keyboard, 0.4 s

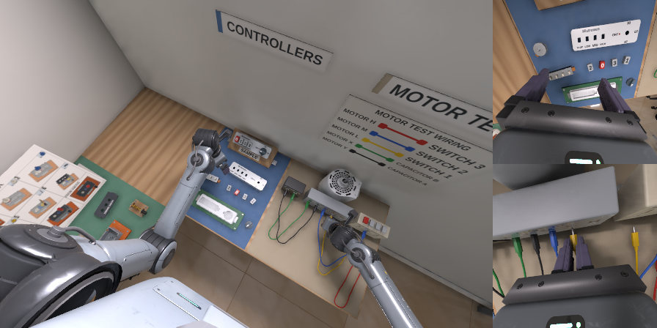R 374 906 77, 20 91 37, 87 0 -49, 11. L -117 779 303, 6 100 0, 64 -4 -77, 94. Base. Camera 959, 0 93 36, 100 0 0

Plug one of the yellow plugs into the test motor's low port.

R> d8 r2 w15 i1 x11
